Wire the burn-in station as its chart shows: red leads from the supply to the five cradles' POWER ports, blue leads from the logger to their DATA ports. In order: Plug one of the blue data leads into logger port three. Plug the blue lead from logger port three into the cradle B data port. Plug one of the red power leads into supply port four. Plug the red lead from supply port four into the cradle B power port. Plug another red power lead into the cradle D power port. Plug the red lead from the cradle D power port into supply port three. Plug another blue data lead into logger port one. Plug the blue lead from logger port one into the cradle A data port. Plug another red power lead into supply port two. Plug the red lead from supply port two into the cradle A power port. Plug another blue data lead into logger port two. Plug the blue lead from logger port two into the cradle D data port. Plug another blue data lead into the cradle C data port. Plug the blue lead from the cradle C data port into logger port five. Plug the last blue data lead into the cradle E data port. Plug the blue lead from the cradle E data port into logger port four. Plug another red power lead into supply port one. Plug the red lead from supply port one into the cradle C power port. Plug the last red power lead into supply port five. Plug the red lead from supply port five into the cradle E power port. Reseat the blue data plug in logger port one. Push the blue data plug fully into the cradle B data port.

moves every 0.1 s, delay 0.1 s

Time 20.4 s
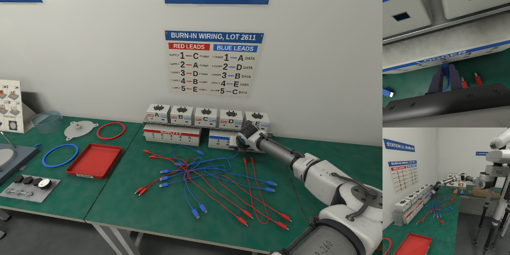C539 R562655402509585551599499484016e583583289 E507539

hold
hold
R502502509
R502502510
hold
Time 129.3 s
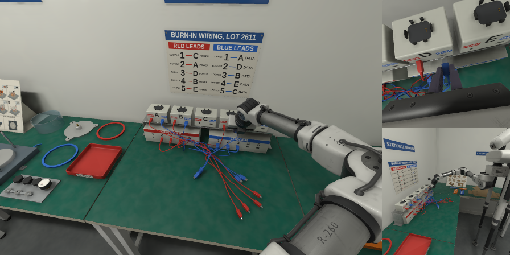C539 R557630406509585553599500484016e579561291 E507539

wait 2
R501499504501500499500
R502498508
R502499511
R502500511500501500500e494500509
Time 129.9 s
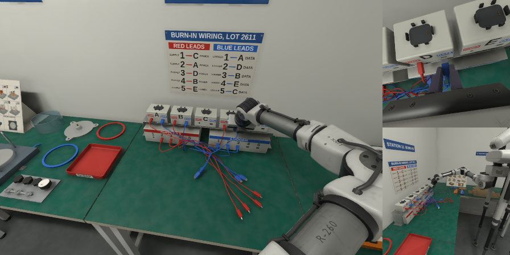C539 R558630407509584553599499485016e579561292 E507539

R501501511
R502501511
R502502510
hold
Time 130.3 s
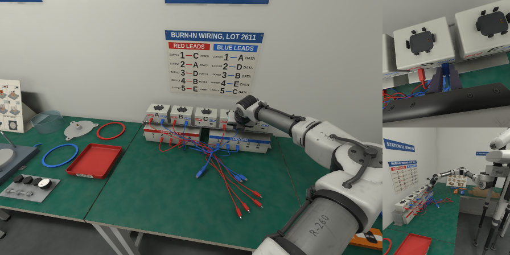C539 R558630411510585552599499484016e577562296 E507539

hold
R501501503
R500501498
hold
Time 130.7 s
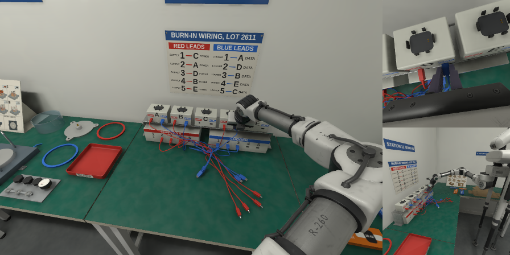C539 R558630411509585552599499484016e577562295 E507539

R500500498
hold
hold
R500500498499500500510
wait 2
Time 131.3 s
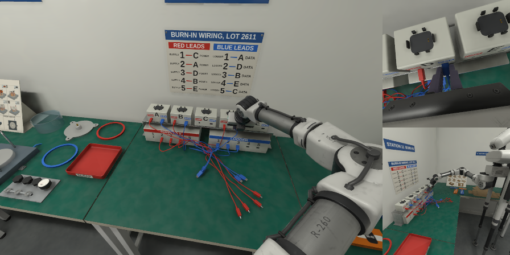C539 R558630411510584554599499484016e578562294 E507539

hold
hold
hold
R499497494
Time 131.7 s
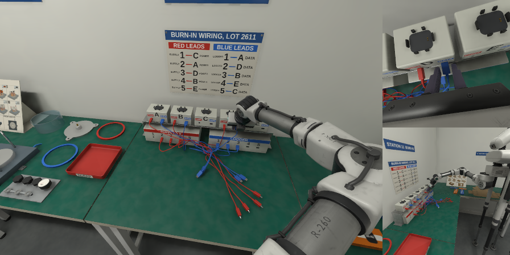C539 R558630410510584553599499484026e578561294 E507539

R497492483
R493487470500495500500e511483474
R488485459499488500500e515482463
R483489457498479500500e516492463
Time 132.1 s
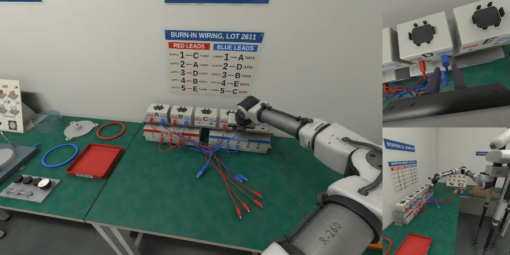C539 R557627403508584553599499486026e580558288 E507539

R477498464496468500500e515508471
R474505473495461500500e512521484
R473509479495459499500e509528494
R474510482496459498500e505530503
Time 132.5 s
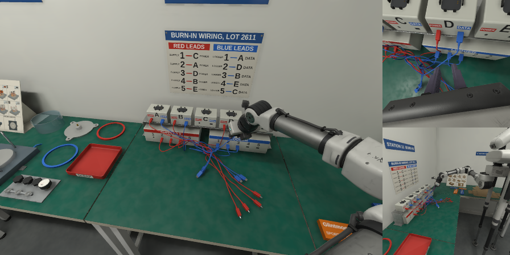C539 R548625388488587548596499527026e586559276 E507539

R474511484497459498500e501526509
R474512485497459497500e497521515
R475513485497459497500e494519520
R475512485497459496500e492517522
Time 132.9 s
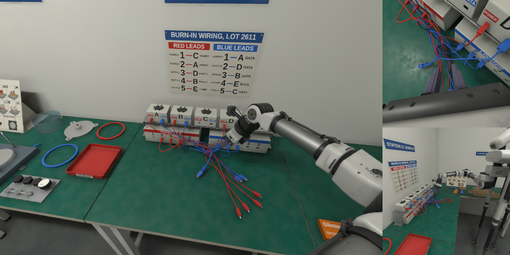C539 R537629381467590529565499576026e587570279 E507539

R475512486498459496500e490514523
R475513486499460495500e488508524
R476514485500460495500e487506524
R476514485501459495500e486507524
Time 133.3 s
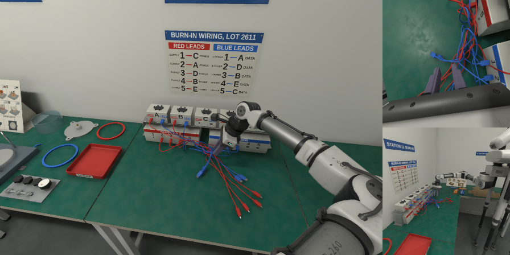C539 R526635375462592504511500599026e583576289 E507539

R476517486501459495500e484507525
R477523486501461496500e485508522
R478530487502463496500e486510521
R483531490502472497500
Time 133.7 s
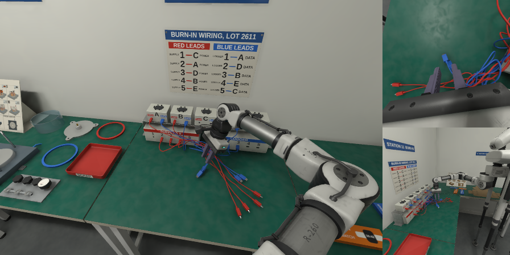C539 R516642369472595485454500589026e577578299 E507539

R491529495501485498500
R498520499
R500510500500499500500
R500502500
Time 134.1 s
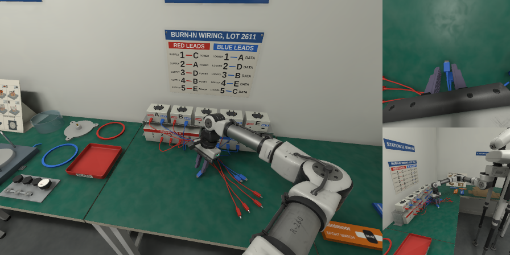C539 R512653366479596480432501573026e573584303 E507539

hold
hold
R500501500502503499500
R499503500503505498500
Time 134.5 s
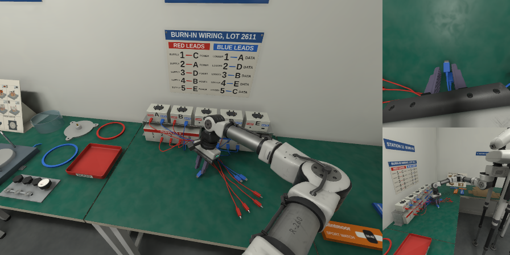C539 R512654366479596480432500573026e573584303 E507539

R499505499503506497500
R499506499503505497500
R500508500503506497500e501496499
R500509499502506496500
